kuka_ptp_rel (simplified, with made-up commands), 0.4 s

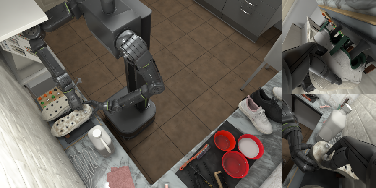R joints 82 15 -120 99 62 -26 27, 397 81 187, -7 -2 -100, 26 97 -3, 12, tips 14 21 105, 13 53 106, 5 38 58, -9 35 52, -19 35 47. L joints -20 19 -26 88 -10 32 -77, 390 93 124, 100 0 7, 0 100 0, 66, tips 13 7 104, 18 -69 106, 3 -73 106, -10 -75 102, -23 -72 92. Torso joints 863. Base. Camera 463 710 1271, -32 -37 -87, -76 65 0

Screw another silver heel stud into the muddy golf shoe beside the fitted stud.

R: GRIP(6.3)
R: SET_thumb({thumb_x -15.4, thumb_y 5.9, thumb_z -0.9})
R: SET_index({index_x 13.3, index_y -5.8, index_z -0.9})
L: GRIP(50.9)
